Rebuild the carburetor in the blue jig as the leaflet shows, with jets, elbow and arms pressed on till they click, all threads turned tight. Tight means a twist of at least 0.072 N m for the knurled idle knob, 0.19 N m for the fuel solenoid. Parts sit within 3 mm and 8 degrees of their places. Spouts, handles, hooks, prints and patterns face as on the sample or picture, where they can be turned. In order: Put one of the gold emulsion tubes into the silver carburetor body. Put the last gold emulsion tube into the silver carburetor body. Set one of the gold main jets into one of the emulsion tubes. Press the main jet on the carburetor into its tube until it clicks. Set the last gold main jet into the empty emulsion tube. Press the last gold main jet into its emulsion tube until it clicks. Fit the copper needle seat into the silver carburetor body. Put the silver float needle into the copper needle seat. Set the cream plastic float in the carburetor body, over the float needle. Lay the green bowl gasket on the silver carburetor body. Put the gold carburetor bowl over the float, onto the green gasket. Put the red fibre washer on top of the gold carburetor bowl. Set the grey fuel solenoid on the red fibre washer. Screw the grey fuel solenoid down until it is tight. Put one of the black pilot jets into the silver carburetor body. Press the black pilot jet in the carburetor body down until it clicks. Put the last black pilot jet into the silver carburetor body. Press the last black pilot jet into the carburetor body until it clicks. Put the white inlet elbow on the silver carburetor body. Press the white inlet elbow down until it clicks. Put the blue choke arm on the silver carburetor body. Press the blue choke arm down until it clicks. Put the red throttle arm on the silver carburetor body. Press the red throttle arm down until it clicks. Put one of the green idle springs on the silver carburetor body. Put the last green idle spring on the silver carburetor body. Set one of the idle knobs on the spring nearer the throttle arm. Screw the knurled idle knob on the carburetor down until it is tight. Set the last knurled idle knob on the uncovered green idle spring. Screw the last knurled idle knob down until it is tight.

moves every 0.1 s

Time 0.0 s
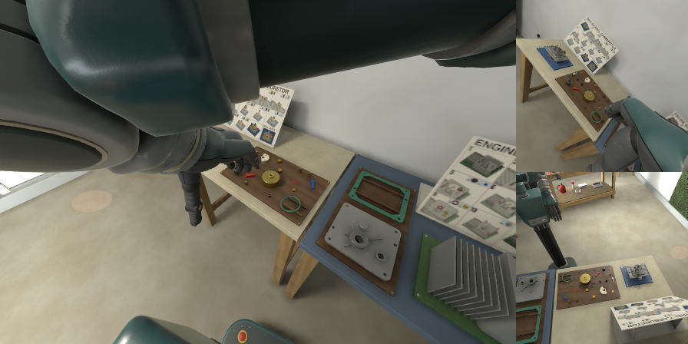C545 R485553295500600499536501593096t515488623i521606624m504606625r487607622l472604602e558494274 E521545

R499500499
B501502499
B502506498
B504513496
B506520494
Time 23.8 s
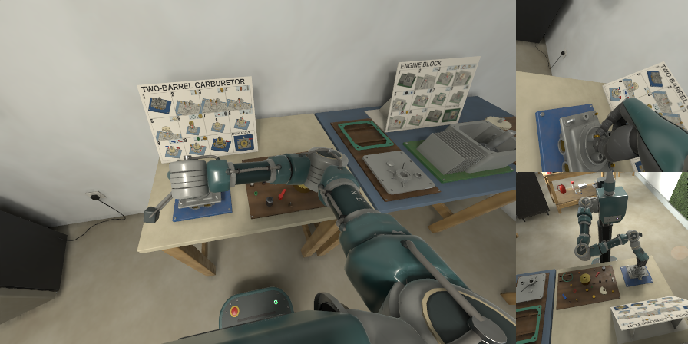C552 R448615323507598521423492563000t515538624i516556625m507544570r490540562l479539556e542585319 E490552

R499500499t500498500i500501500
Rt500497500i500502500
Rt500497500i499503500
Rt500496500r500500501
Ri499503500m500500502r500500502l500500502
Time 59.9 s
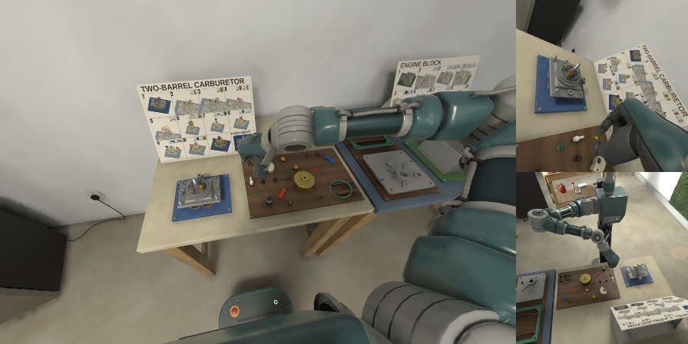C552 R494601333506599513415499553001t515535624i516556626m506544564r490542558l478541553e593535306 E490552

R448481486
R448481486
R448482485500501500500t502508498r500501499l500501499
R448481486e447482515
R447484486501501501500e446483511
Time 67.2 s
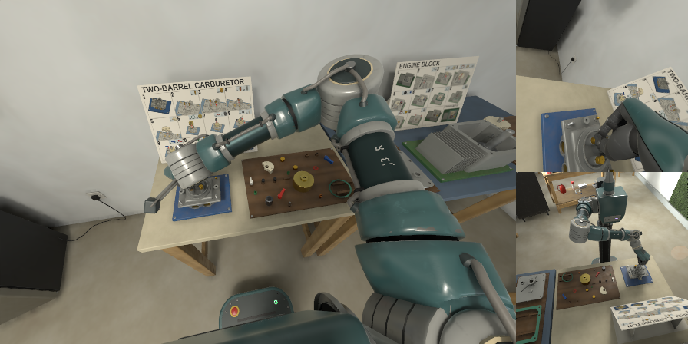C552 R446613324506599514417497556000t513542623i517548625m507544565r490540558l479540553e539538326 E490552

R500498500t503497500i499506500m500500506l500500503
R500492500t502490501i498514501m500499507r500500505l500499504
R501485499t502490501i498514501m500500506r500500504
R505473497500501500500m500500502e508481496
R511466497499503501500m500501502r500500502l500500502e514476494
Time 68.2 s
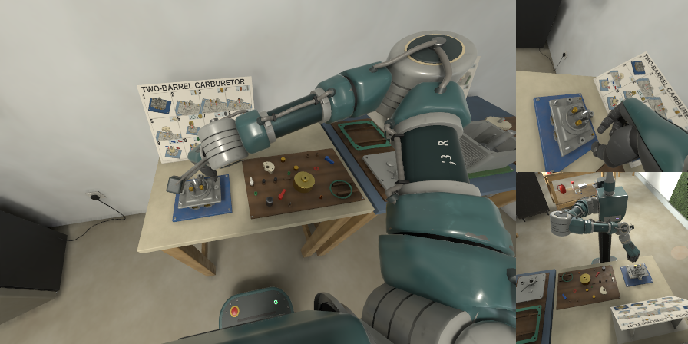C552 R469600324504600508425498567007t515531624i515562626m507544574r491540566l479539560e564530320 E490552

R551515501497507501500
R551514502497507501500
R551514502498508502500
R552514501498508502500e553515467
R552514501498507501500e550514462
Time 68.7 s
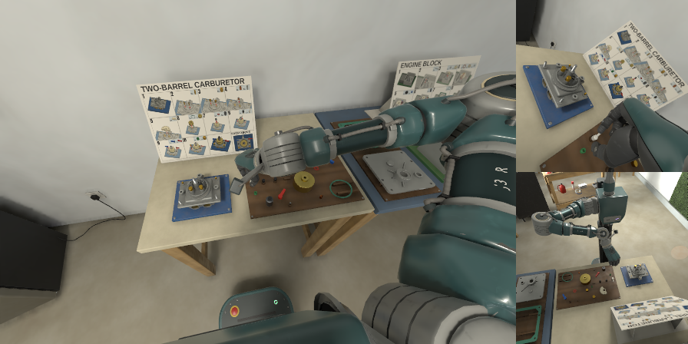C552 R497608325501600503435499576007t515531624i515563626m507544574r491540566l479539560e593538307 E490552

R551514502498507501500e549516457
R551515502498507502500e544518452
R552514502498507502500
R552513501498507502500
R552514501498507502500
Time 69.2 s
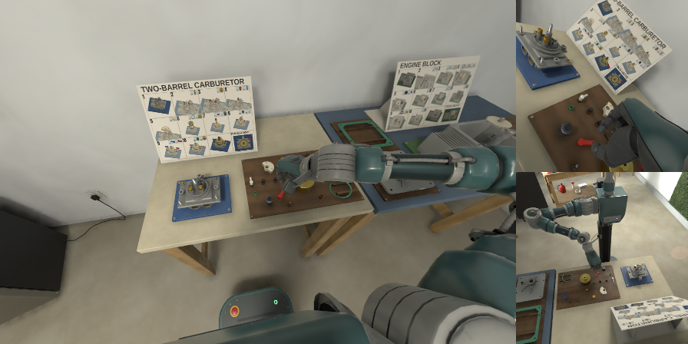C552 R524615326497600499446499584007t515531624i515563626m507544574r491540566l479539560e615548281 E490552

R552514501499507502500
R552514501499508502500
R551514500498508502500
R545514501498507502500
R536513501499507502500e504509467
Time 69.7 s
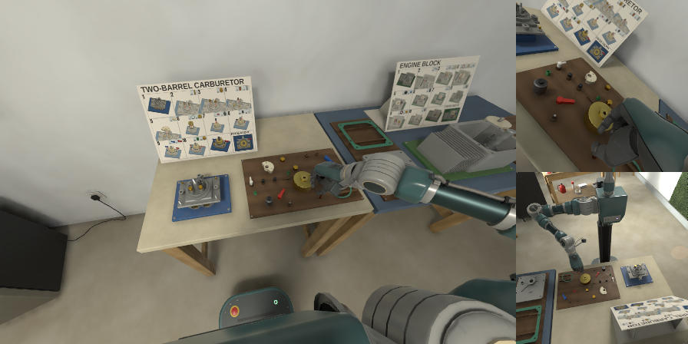C552 R551623328492600497458500591007t515531624i515563626m507544574r491540566l479539560e624556253 E490552

R524511501499506502500e501508480
R513510500499505501500
R505507500
R501504499
hold
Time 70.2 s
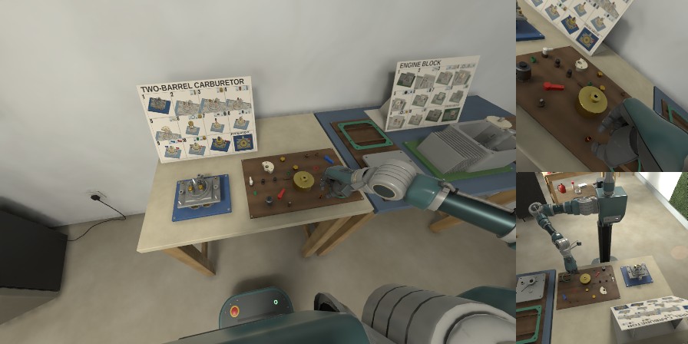C552 R558627328490599496464500593007t515531624i515563626m507544574r491540566l479539560e625557248 E490552

hold
hold
R495505498
R492510497
R493512498e500495509
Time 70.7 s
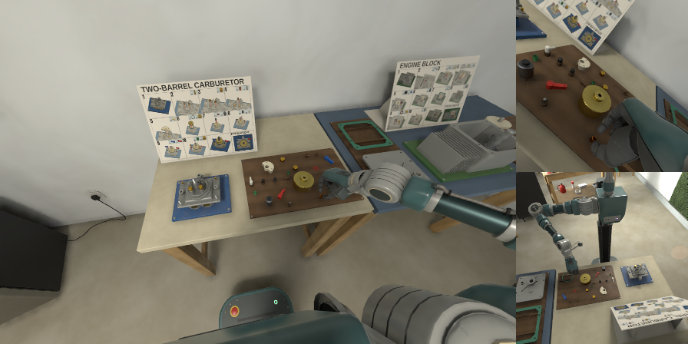C552 R557630327491599496464500593007t515531624i515563626m507544574r491540566l479539560e625557249 E490552

R496511499e500495507
R498508499e500498504
Re501499500
hold
R499500499
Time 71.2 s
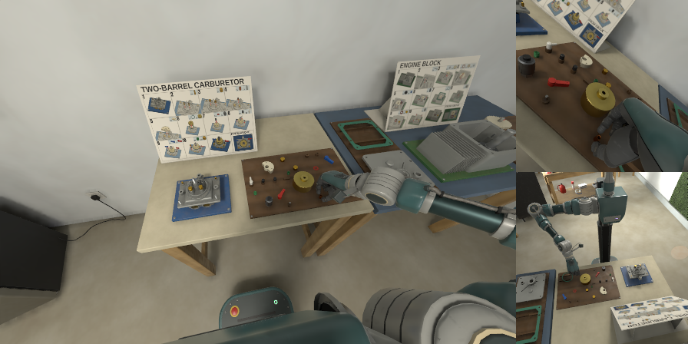C552 R556633327490599496464500593007t515531624i515563626m507544574r491540566l479539560e624556252 E490552

hold
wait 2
Rt500505500i500494500
hold
Rt500505500i501494500
Rt500505500i501494500
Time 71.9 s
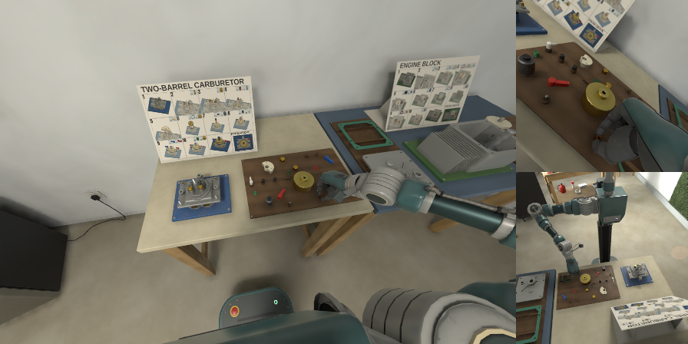C552 R556633327491599496464500593000t515536625i516557626m507544574r491540566l479539560e624556252 E490552

Rt500501499i500497499
Rt501505498i501493497m500500499r500500499l500500499
Rt501510496i502490495m500500497r500500497l500500497
Rt502513496i502489496
Rm500500497r500500497l501500497
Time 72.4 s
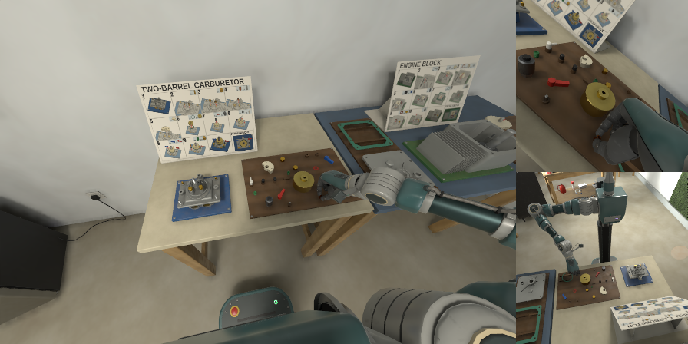C552 R556633327491599496464500593000t515537624i516555625m507544571r491540563l479539557e624556252 E490552

Rm500500497r500500497l501501497
Rt502510497m500500497
Rm500500497r499500497l500500498
Rm500500497r499500497l500500498
hold
Rm500500497r500501498l500501498
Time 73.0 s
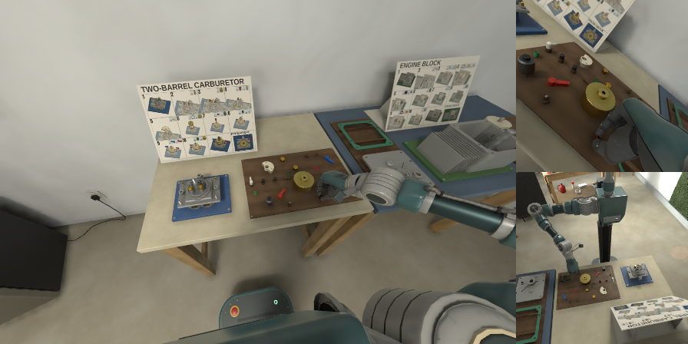C552 R556633327491599496464500593000t515537624i516555626m507544566r490540559l479540553e624556252 E490552

R499496499
R498490499
R491482499500498500500m500501498r500501499l500501499
R480477500500494500500
R467475501500489500500
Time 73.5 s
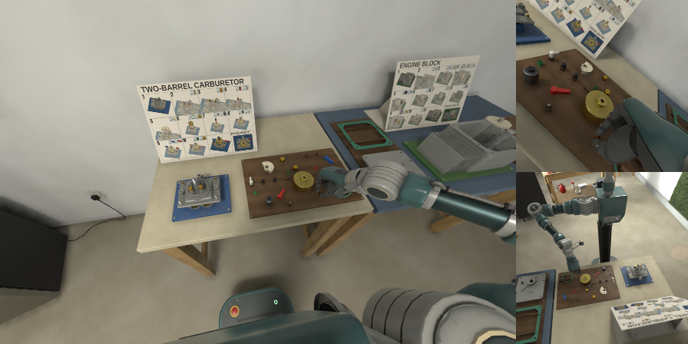C552 R553627328491599496461500592000t515537624i516555626m507545563r490541557l478541551e624555253 E490552

R455478502500486500500r500501499
R447480503501484500500
R444482503501483500500
R444483502500483500500e481487550
R445484502500484501500e477486549
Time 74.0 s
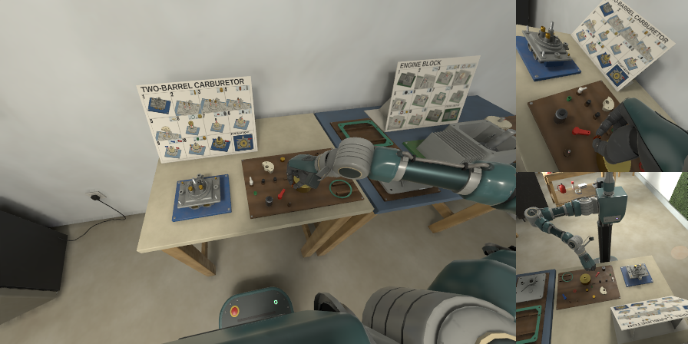C552 R526616329492600494436500577000t515537624i516555626m507545563r490542556l478541551e618551277 E490552

R445484502500484501500e474485547
R445484501500483500500e470485546
R445483501501483500500e464485544
R445484501501483501500e462485540
R445483502501484501500
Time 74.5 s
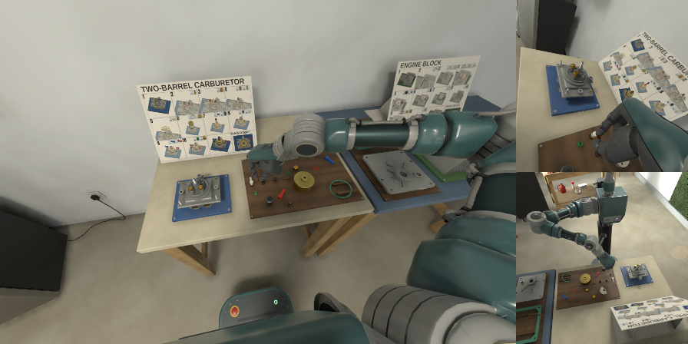C552 R501609330494600492417500556000t515537624i516555626m507545563r490542556l478541551e599542301 E490552

R445483502500484501500
R445484501500483500500
R445483501501483500500
R445484501501484501500e451496524
R446486501500484501500e450500521
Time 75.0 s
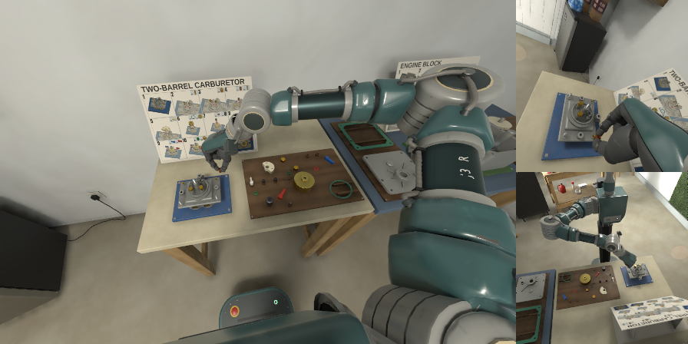C552 R472600331496600491404499528000t515537624i516555626m507545563r490542556l478541551e574538318 E490552

R449497501500484501500e453509518
R455516501500483500500
R468530501501483500500
R484536500501484501500
R496531500501486501500
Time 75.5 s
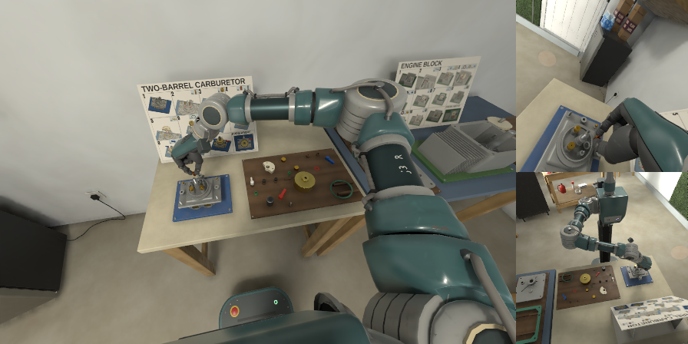C552 R450606332499599490400498497000t515537624i516555626m507545563r490542556l478541551e554549325 E490552

R500522499500488500500
R499513499500491500500
R499507498
R500502499
hold
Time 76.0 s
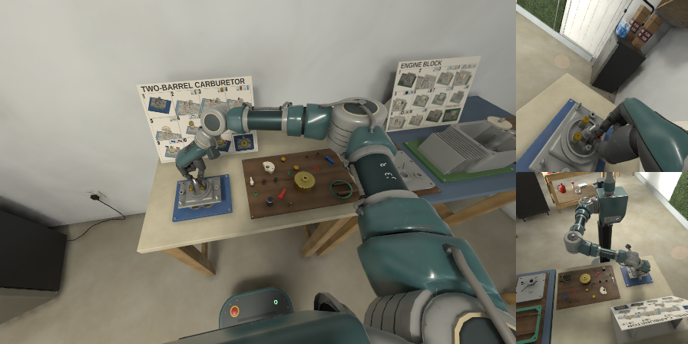C552 R450615332500599489402498481000t515537624i516555626m507545563r490542556l478541551e551556325 E490552

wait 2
R499500499
R500501499
R500502498
R500503499
R499502499
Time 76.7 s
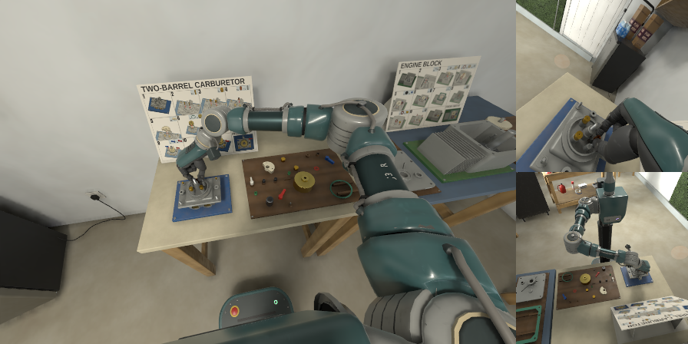C552 R450616332500599490402498481000t515537624i516555626m507545563r490542556l478541551e551557325 E490552

R499502499
R499501499
R499501499
hold
R499500498
R499500498
hold
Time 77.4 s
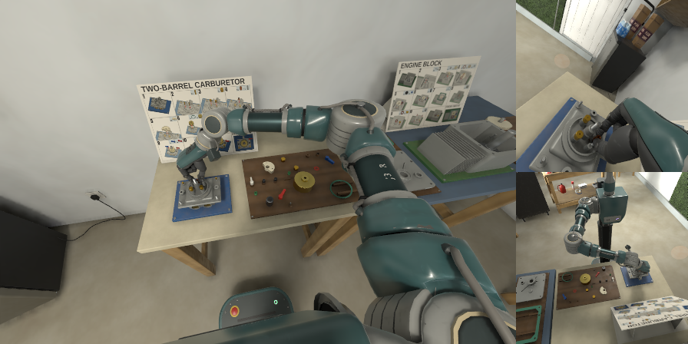C552 R450617332500599490402498481000t515537624i516555626m507545563r490542556l478541551e551557325 E490552

R499501499
hold
hold
R500502499
Re500498500
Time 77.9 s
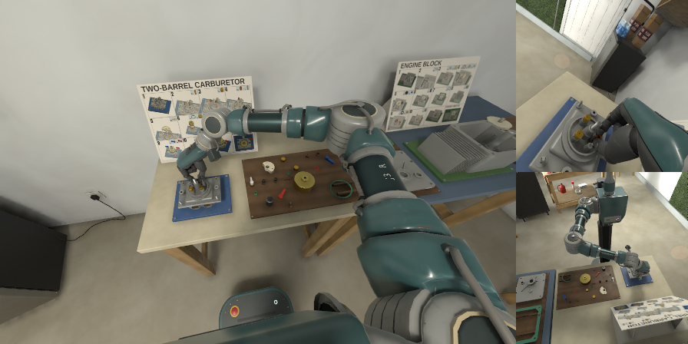C552 R450617332499599490402497481000t515537624i516555626m507545563r490542556l478541551e551557325 E490552

hold
hold
hold
R499499499
R499497498
hold
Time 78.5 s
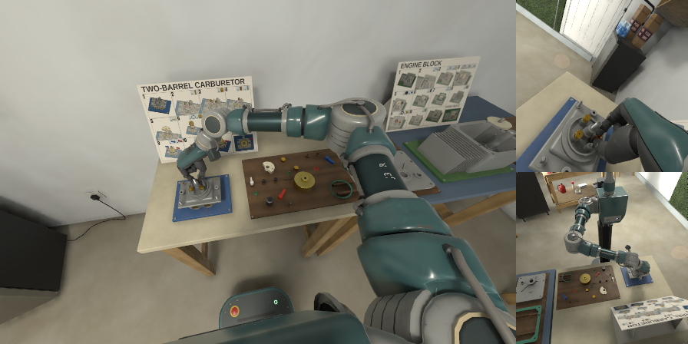C552 R450617332500599490402498481000t515537624i516555626m507545563r490542556l478541551e551556325 E490552

R500498499
hold
Rt503511496r499501500
hold
R499499499
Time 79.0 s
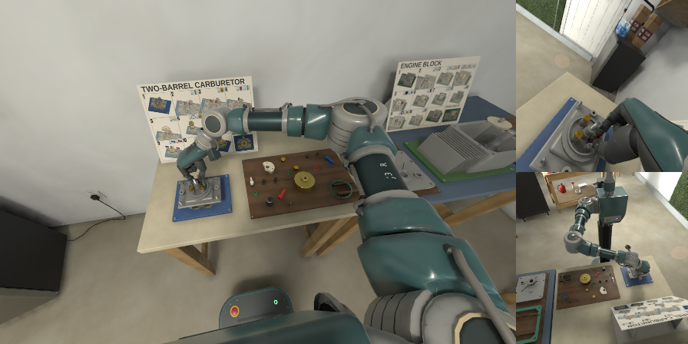C552 R450617332500599490402498481000t516537624i516555626m507545563r490543556l478541551e551556325 E490552

R499498498
R499497498
hold
R499500499
hold
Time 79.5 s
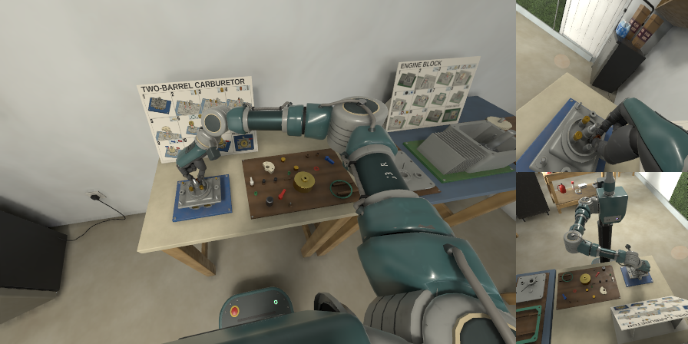C552 R450616332500599490402498481000t516537624i516555626m507545563r490543556l478541551e551556325 E490552

hold
hold
R500500499501500501500t501510497
R500501499501500502500
R500502499501500502500
R500502499
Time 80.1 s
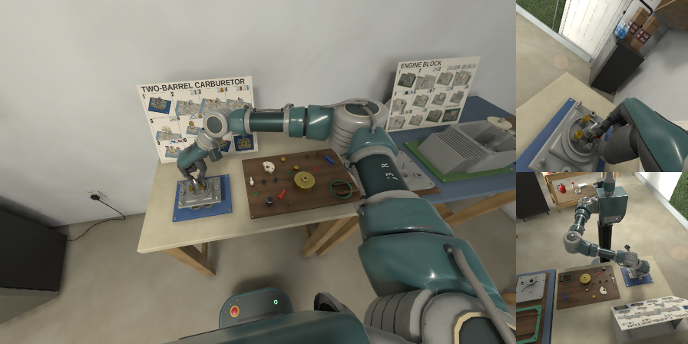C552 R450617332497600491402496481000t516537624i516555626m507545563r490543556l478541551e552557325 E490552

R499501498
hold
hold
R499501499
R499501500
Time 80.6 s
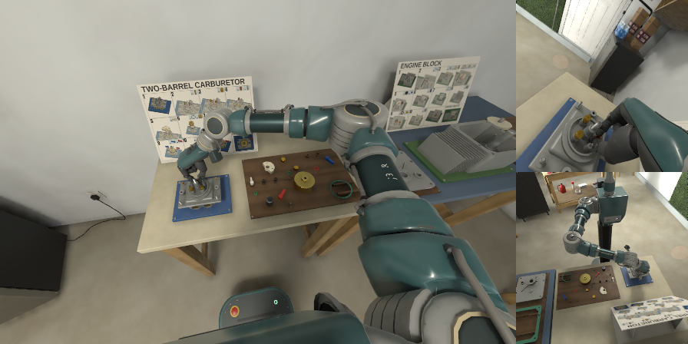C552 R450617332497600491402496481000t516537624i516555626m507545563r490543556l478541551e552557325 E490552

hold
hold
R500501499
hold
R499502498
hold
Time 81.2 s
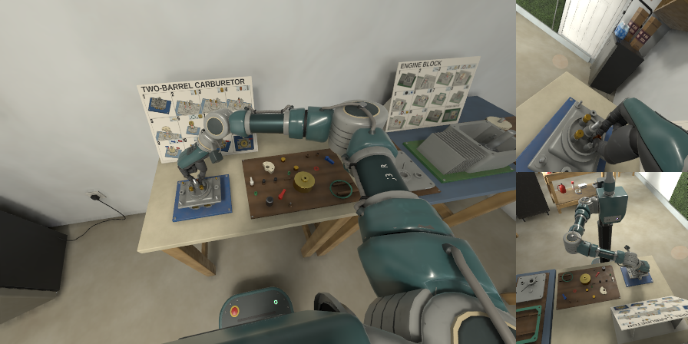C552 R450617332497600491402495481000t516537624i516555625m507545563r490543556l478541551e552557325 E490552

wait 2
R500499499
R500497499
hold
R499498498
hold
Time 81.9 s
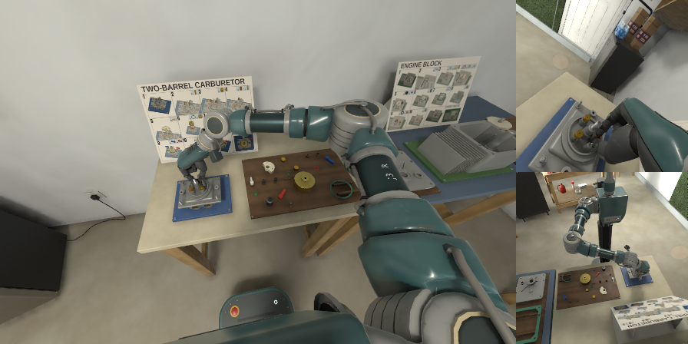C552 R450617332497600491402496481000t516537624i516555626m507545563r490543556l478541551e552557325 E490552

hold
R499498499
R499497499t500511497
hold
hold
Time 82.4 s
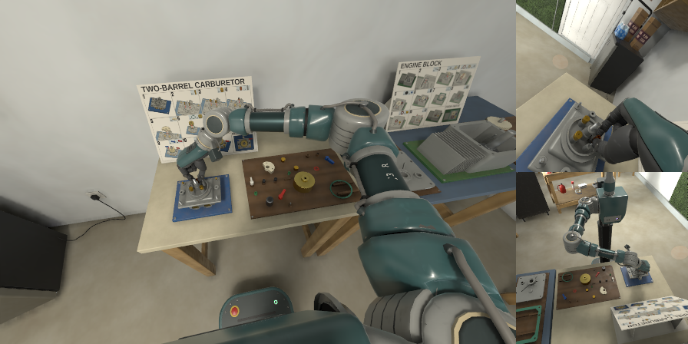C552 R450616332497600491402496481000t515537624i516555626m507545563r490543556l478541551e552557325 E490552

hold
hold
hold
hold
R499502499500500501500
hold
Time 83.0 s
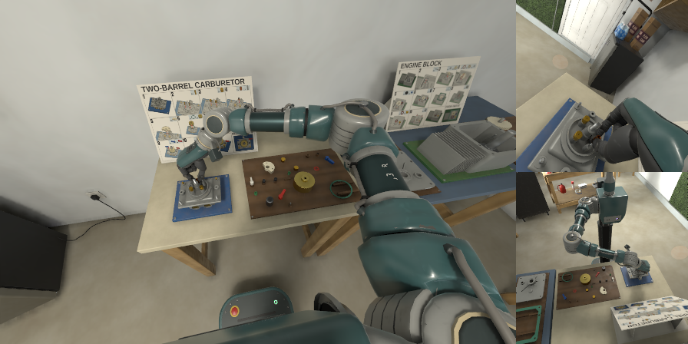C552 R450616332497600491402495481000t515537624i516555626m507545563r490543556l478541551e553557325 E490552

R499502498
R499501498
R499501499
hold
R500501499
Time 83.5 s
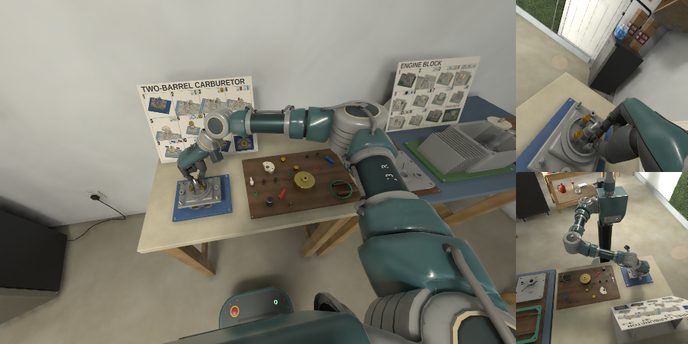C552 R450617332496599491402495481000t515537624i516555626m507545563r490543556l478541551e553558325 E490552

hold
R500500498t503511496
R499501498
hold
R499501499
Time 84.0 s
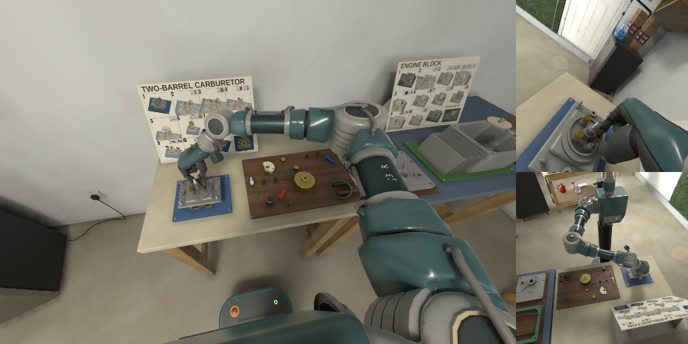C552 R450617332496599491402494481000t515537624i516555626m507545563r490543556l478541551e553558325 E490552

R499502499
hold
hold
R499499498
R499497498
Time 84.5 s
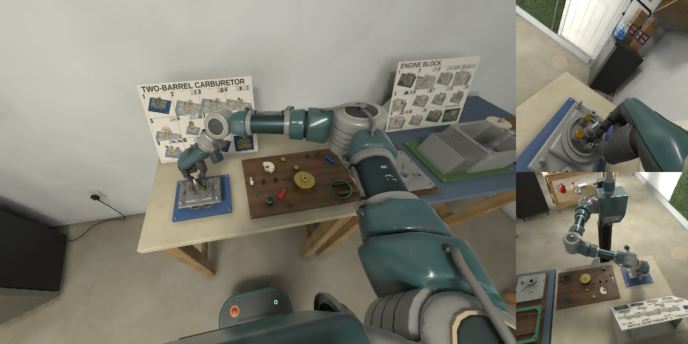C552 R449617332496599491402495481000t516537624i516555626m507545563r490543556l478541551e552558325 E490552

hold
R500498499
hold
hold
R499498499
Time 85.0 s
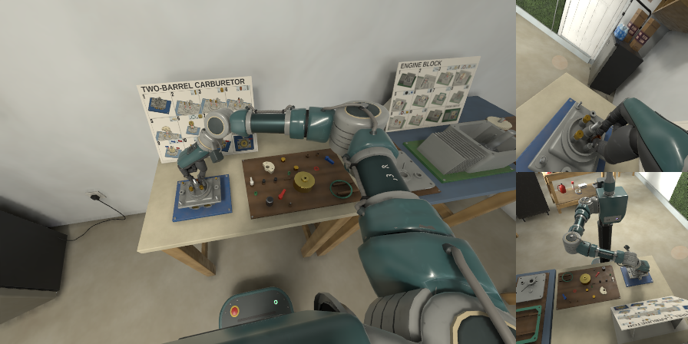C552 R450617332496599491402495481000t516537624i516555626m507545563r490543556l478541551e553558325 E490552

hold
R499498498
R499499498
Rt501510497
hold
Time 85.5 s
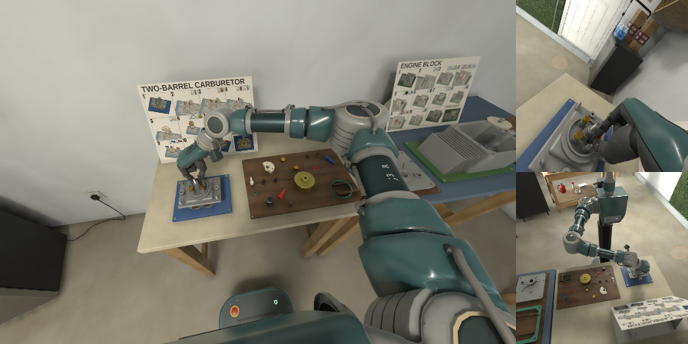C552 R450616332496599491402495481000t516537624i516555626m507545563r490543556l478541551e553557325 E490552

hold
R499501499
R499502499
R500502499
R500502499
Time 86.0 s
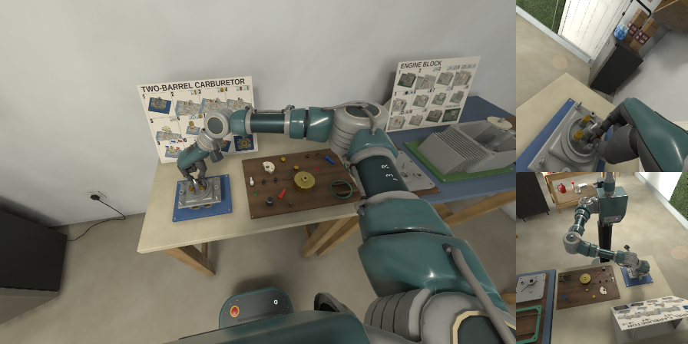C552 R450617332496599491402495481000t516537624i516555626m507545563r490543556l478541551e553558325 E490552

hold
hold
R499500499
R499500498
R499501498
hold
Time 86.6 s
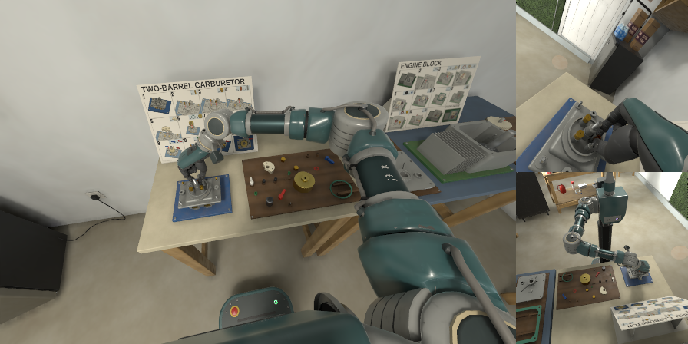C552 R450617332496599491402495481000t515537624i516555626m507545563r490543556l478541551e553558325 E490552

hold
R499501499
hold
R499502499
hold
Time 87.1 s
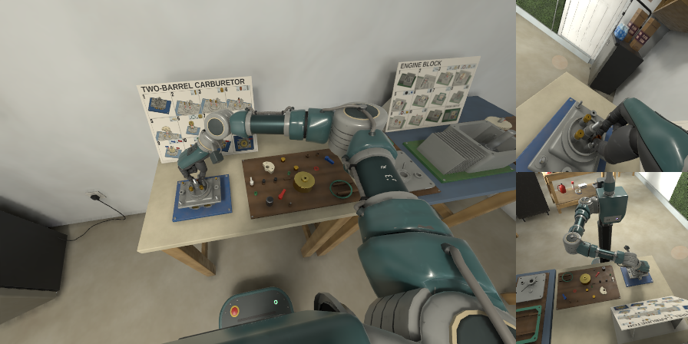C552 R450618332496599491402494481000t515537624i516555625m507545563r490543556l478541551e553558325 E490552

hold
hold
R500499499
R499497499
R499497499
